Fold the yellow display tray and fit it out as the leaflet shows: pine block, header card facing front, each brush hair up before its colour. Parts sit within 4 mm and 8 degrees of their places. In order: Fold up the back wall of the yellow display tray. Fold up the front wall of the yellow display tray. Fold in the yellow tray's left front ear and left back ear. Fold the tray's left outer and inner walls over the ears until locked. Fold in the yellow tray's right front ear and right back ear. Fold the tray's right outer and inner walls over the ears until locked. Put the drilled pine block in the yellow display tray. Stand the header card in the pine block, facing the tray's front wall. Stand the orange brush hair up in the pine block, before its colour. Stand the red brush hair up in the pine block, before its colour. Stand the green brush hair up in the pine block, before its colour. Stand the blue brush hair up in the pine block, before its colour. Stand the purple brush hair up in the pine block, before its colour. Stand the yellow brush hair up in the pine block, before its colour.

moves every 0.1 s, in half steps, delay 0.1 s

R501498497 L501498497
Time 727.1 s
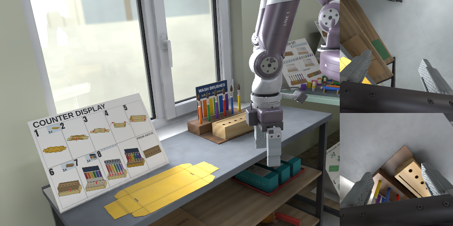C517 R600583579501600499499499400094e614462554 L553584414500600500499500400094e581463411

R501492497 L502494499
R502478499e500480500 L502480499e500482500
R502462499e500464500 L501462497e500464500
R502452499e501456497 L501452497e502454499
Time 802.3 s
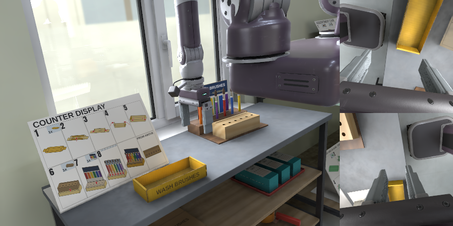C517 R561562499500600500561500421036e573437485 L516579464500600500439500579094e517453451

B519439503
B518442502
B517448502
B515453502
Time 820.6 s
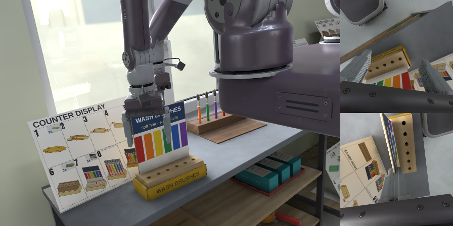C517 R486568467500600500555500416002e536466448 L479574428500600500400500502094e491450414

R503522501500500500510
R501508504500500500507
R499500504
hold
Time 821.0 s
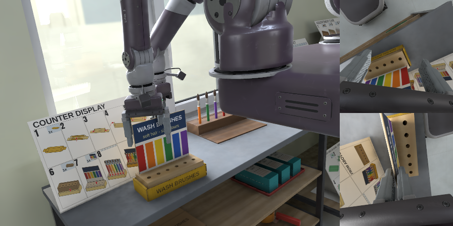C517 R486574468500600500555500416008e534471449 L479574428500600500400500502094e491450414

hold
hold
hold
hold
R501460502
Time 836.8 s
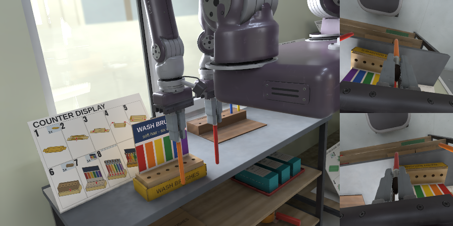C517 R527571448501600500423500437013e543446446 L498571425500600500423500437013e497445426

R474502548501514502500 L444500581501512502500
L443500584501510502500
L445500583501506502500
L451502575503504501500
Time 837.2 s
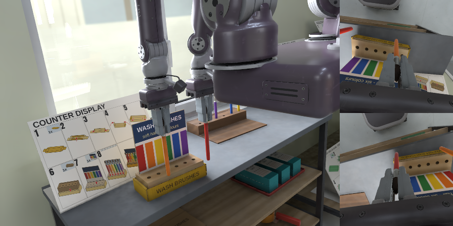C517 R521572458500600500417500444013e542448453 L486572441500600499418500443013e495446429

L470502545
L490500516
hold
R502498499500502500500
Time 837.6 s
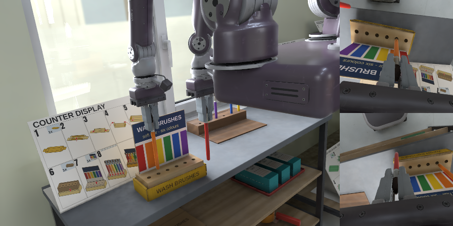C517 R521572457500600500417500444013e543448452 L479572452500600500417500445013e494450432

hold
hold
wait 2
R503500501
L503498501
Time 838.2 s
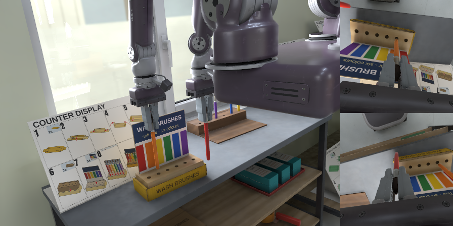C517 R521572457500600500417500445013e542448453 L479572452500600500417500445013e494450432

hold
R500498500
hold
R502498499
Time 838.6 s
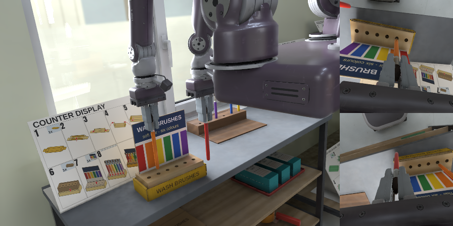C517 R521572458500600500417500445013e542448453 L479572452500600500417500445013e494450432

L503504497
L503516495
L503524495
L501524497
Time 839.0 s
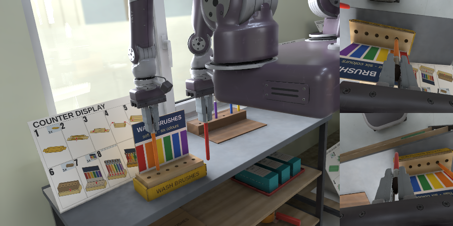C517 R521572458500600500417500445013e542448453 L479574452500600500417500445013e493451433

L502518499
hold
hold
hold
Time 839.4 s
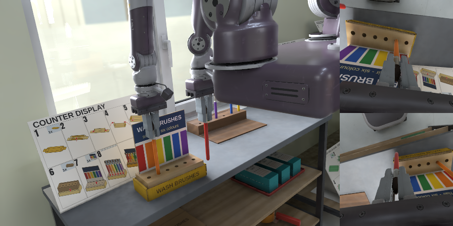C517 R521572458500600500417500445013e542448453 L479578452500600500417500445013e492455434

L502524499
L502546499
L502538499
L502520499500500500510
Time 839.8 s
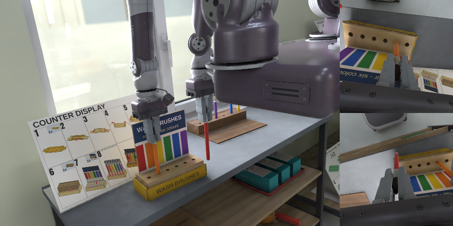C517 R521572457500600500417500445013e542448453 L479582451500600500417500445013e491459436

L502506499500500500508
hold
hold
hold
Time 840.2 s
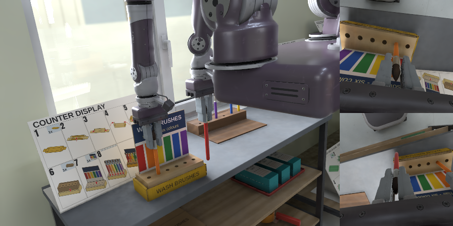C517 R521572457500600500417500445013e542448453 L479586452500600500417500445021e490462437

hold
hold
hold
hold
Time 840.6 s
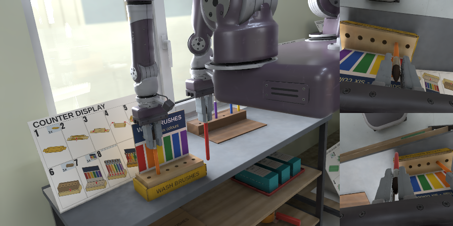C517 R521572458500600500417500445013e542448453 L479586452500600500417500445021e490462437

hold
hold
L502470499
L502440499
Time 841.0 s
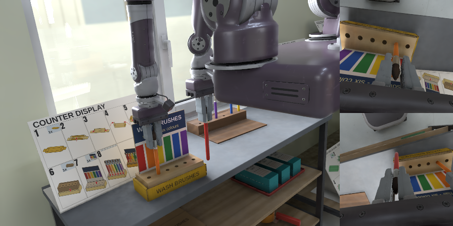C517 R521572458500600500417500445013e542448453 L479586452500600500417500445021e490462437

L502428499
L506432494
L524446463
R497498497 L532462431
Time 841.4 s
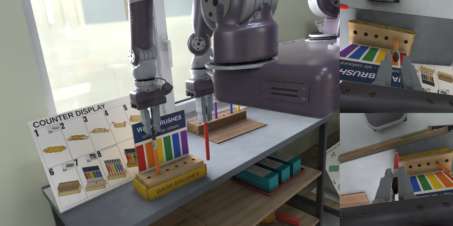C517 R521572457500600500417500445013e542448453 L480573451500600500417500445021e494450432

R462498481 L499480420
R428498465 L458496421
R412500457 L432506425
R408500456 L422508428498500501500
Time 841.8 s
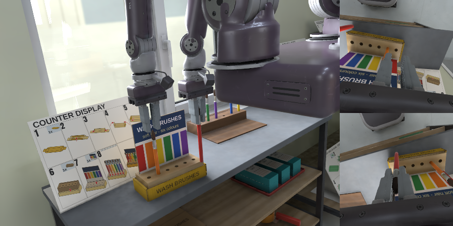C517 R513572454500600500417500445013e540451449 L479568435500600501417500445021e491444422

R411498457 L421508431
R413496459 L423508430
R414498461 L423508432
R412500469 L429508435
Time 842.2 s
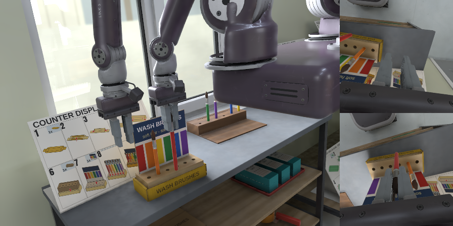C517 R492572444501600500417501445013e534459442 L461570420500600501417501445021e479446410

R420502505 L453504458
R433506540
R464504539
hold
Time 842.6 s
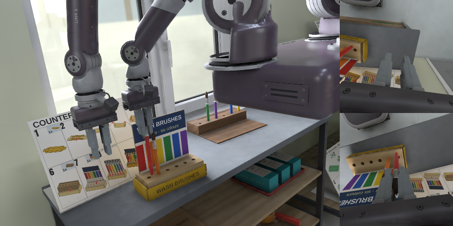C517 R474573444501600500417501445013e528472443 L450572411500600500417501445021e473449403

hold
L503498495
R502498499
hold
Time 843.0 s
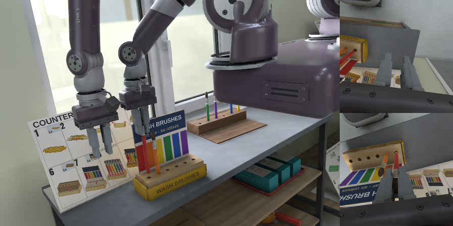C517 R473573446500600500417500445013e528473443 L451572411500600500417500445021e473449403

R501498504
R501498504 L503496503
L503496501
L502498499
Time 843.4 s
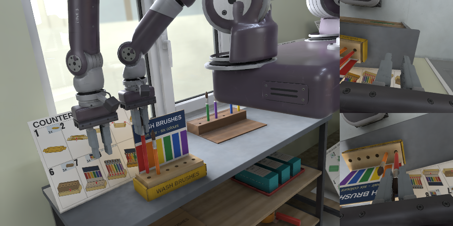C517 R472573447500600500417500445013e528474444 L451572411500600500417500445021e473449403

hold
hold
R506508500
R508518499
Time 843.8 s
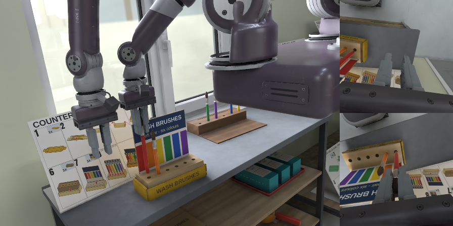C517 R472573447500600500417500445013e528474444 L451572411500600500417500445021e473449403

R506524500
R504522499
R502512499
hold
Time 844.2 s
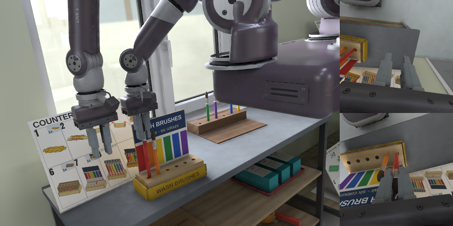C517 R473578447500600500417500445013e527477444 L451572411500600500417500445021e473449403

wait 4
R504498499
hold
hold
hold
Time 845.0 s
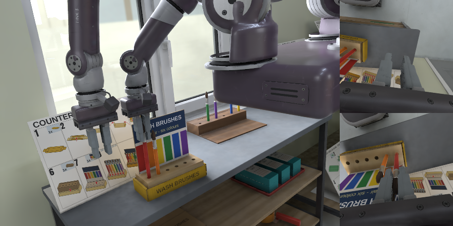C517 R473579447500600500417500445013e527477444 L451572411500600500417500445021e473449403

R504522499
R504544499
R504538499
R502520499501500502510
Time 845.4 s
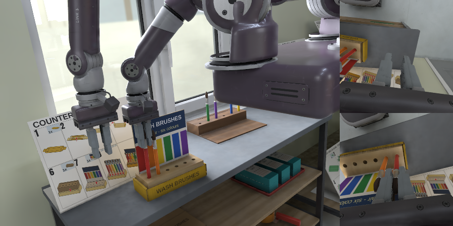C517 R473585447500600500417500445013e526482444 L451572411500600500417500445021e473449403

R504508499500500500508
hold
hold
hold
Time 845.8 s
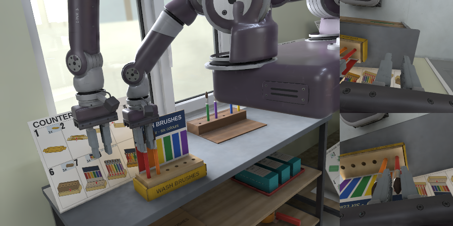C517 R473587447500600500417500445021e526484444 L451572411500600500417500445021e473449403

hold
hold
R503470501
R503440501
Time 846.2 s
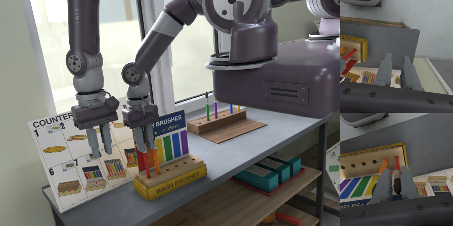C517 R473586447501600500417501445021e526484444 L451572411500600500417500445021e473449403

R504428499
R508432493500500500513
R529442465
R556458444500498500500 L508498504500500500513
